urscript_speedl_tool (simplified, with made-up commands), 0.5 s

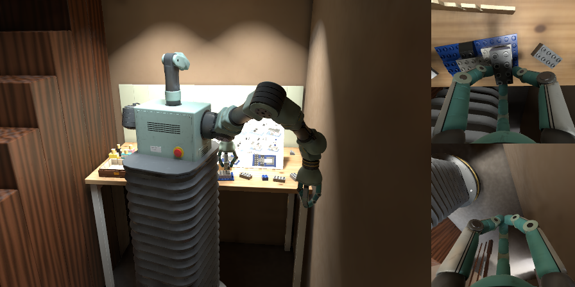R 336 642 1095, 0 100 0, 53 0 -85, 0, tips 0 -5 146, 5 6 147, -8 6 147. L 53 735 1656, 0 100 0, 93 0 38, 31, tips 0 25 146, 22 -13 147, -17 -10 145. Base. Camera 810, 0 34 94, 100 1 0

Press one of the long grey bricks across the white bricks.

right: speedl(in_tool([0.000, 0.000, 0.000, 0.00, 0.00, 0.00]), a=5)
right: rq_move(255)
right: set_thumb([0.000, 0.000, 0.000])
right: set_index([0.000, 0.000, 0.000])
right: set_middle([0.000, 0.000, 0.000])
left: speedl(in_tool([-0.006, 0.004, 0.032, 0.00, 0.00, -0.01]), a=5)
left: rq_move(227)
left: set_thumb([0.000, 0.000, 0.000])
left: set_index([0.000, 0.000, 0.000])
left: set_middle([0.000, 0.000, 0.000])
set_base([0.000, 0.000, 0.000])
